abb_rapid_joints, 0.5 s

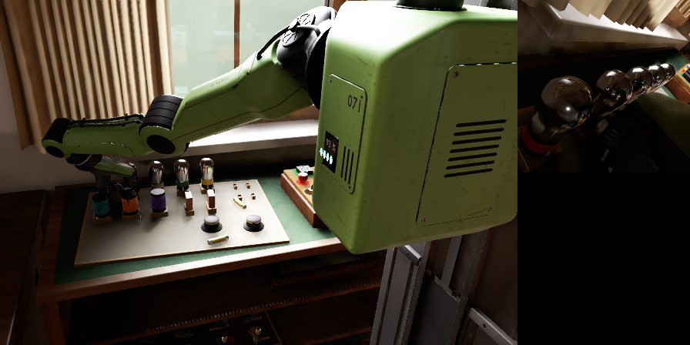R joints 41 44 27 -102 118, 356 -637 30, -4 4 -100, -93 -37 3, 22, tips 15 28 124, 24 65 126, 6 66 125, -10 40 66. Torso joints 697. Base. Camera 350 377 569, -30 -85 -43, -95 32 3
MoveAbsJ [41.4,44.3,27.3,-101.6,117.8], vmax, fine, tool0;
g_MoveTo 22.4;
Set_thumb [15.1,28.2,124.3];
Set_index [23.9,65.5,125.5];
Set_middle [6.0,65.6,125.2];
Set_ring [-9.9,40.5,65.8];
Set_torso [696.7];
Set_base [0.0,0.0,0.0];

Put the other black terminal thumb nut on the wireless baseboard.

MoveAbsJ [41.4,44.0,26.5,-100.8,118.1], vmax, fine, tool0;
g_MoveTo 3.9;
Set_thumb [16.0,43.3,119.7];
Set_index [23.2,58.2,122.9];
Set_middle [6.0,58.8,122.6];
Set_ring [-9.9,40.5,62.8];
